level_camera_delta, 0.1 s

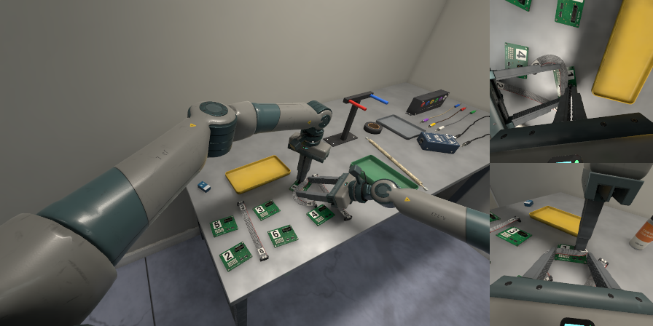R 223 593 539, -67 50 55, 63 0 77, 79. L 212 578 575, 1 100 0, -78 0 63, 5. Camera 1461, 0 66 75, 100 0 0

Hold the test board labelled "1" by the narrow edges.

R500502500500500500494 L500500500500500500496
